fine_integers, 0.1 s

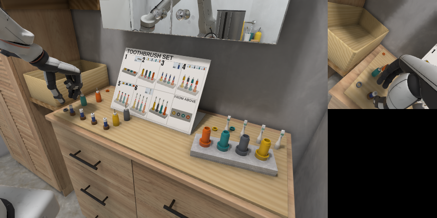R 597 96 103, -1 -2 -100, 95 -31 0, 32, tips 21 40 177, 34 93 178, 9 93 178, -14 57 94, -31 55 85. Camera -77 -392 455, 87 9 -49, 11 -99 2
59660,9596,10296,25354,18418,-251,3215,2135,3978,17670,3392,9332,17792,866,9316,17824,-1421,5675,9361,-3057,5527,8454

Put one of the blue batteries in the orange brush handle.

59696,9699,9361,25400,18442,-28,3215,2131,3990,17670,3390,9337,17790,863,9278,17824,-1429,5674,9347,-2990,5533,8443
